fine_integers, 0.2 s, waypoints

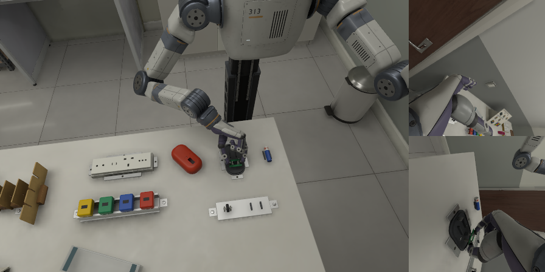R 472 -151 35, 73 1 -69, 1 100 2, 23, tips 15 21 124, 15 73 126, 6 45 64, -10 42 58, -22 41 52. L 606 149 481, 15 -99 2, -91 -13 39, 96, tips 15 12 123, 21 -106 124, 4 -106 125, -13 -107 122, -28 -104 102. Camera 848 -258 768, -55 2 -84, 11 99 -5
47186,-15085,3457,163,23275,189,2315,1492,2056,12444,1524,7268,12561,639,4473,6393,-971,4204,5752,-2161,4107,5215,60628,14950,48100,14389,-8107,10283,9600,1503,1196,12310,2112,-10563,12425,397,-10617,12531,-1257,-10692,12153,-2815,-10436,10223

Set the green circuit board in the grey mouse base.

47185,-15085,2593,160,23273,189,821,1606,2778,12343,1599,6579,12455,641,4481,6394,-983,4146,5800,-2131,4109,5212,60626,14948,48100,14388,-8107,10282,9600,1501,1195,12309,2112,-10563,12425,397,-10616,12531,-1257,-10692,12153,-2815,-10436,10223
